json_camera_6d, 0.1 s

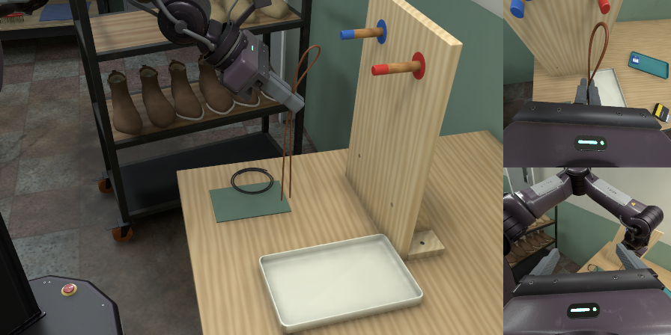R -346 -234 703, 71 -27 65, 70 14 -70, 110. L 66 -101 781, 76 53 39, -2 61 -79, 2. Camera 1528, 0 -80 -60
{"right": {"position": [-0.346, -0.234, 0.703], "rotation": [-0.099, -0.952, -0.291, 0.697, 0.142, -0.703], "gripper": 0.110}, "left": {"position": [0.066, -0.101, 0.781], "rotation": [0.654, -0.594, -0.469, -0.017, 0.608, -0.794], "gripper": 0.002}}

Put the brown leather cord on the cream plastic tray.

{"right": {"position": [-0.347, -0.235, 0.703], "rotation": [-0.101, -0.952, -0.290, 0.697, 0.140, -0.703], "gripper": 0.110}, "left": {"position": [0.073, -0.059, 0.750], "rotation": [0.650, -0.557, -0.516, -0.114, 0.601, -0.791], "gripper": 0.000}}
